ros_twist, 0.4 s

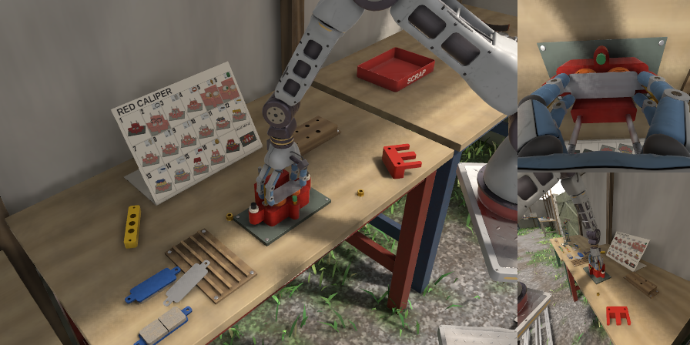R 724 -145 909, 1 0 -100, 68 74 0, 98, tips 19 -57 146, 18 57 146, -18 56 146, -18 -57 146. Base. Camera 626 873 1752, 12 -78 -61, -99 -12 -5

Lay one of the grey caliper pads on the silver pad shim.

twist: {linear: {x: -0.001, y: 0.000, z: 0.029}, angular: {x: 0.00, y: 0.00, z: 0.00}}
gripper: {position: 0.096}
thumb: {thumb_x: 0.000, thumb_y: 0.000, thumb_z: 0.000}
index: {index_x: 0.000, index_y: 0.000, index_z: 0.000}
middle: {middle_x: 0.000, middle_y: 0.000, middle_z: 0.000}
ring: {ring_x: 0.000, ring_y: 0.000, ring_z: 0.000}
cmd_vel: {linear: {x: 0.000, y: 0.000}, angular: {z: 0.000}}
